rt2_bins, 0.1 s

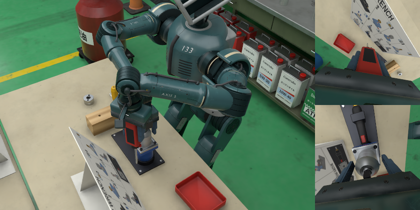R 366 137 143, -1 0 -100, -100 0 1, 80. L 488 299 372, -3 -1 -100, 49 -87 0, 42. Base. Camera 808 954 1163, -39 -62 -68, -85 53 -1

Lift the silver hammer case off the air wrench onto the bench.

0 128 128 127 128 128 128 70 128 128 128 128 128 128 193 128 128 128
